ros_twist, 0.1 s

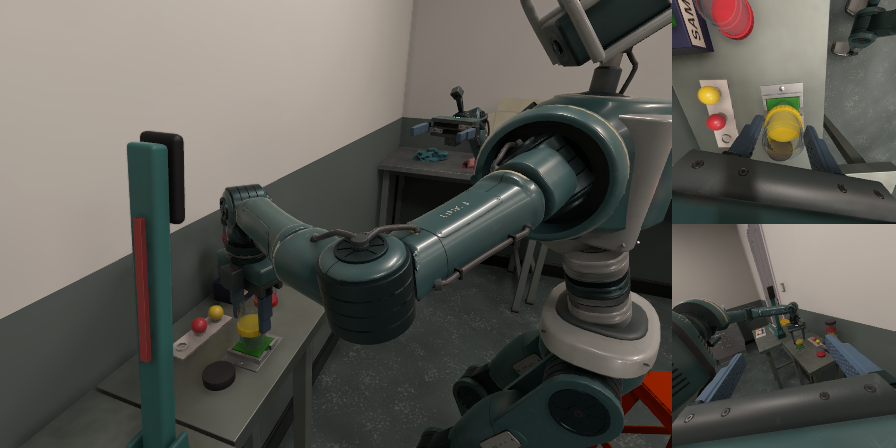R 346 -98 1163, 5 100 -7, 100 -5 -1, 110. L 414 433 891, 0 0 -100, -100 0 0, 57. Base. Camera -34 788 1301, 56 -74 -38, -79 -62 4

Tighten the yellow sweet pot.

right_twist: {linear: {x: 0.000, y: 0.000, z: 0.000}, angular: {x: 0.00, y: 0.00, z: 0.00}}
right_gripper: {position: 0.110}
left_twist: {linear: {x: 0.000, y: 0.000, z: 0.000}, angular: {x: 0.01, y: 0.01, z: 0.08}}
left_gripper: {position: 0.057}
cmd_vel: {linear: {x: 0.000, y: 0.000}, angular: {z: 0.00}}
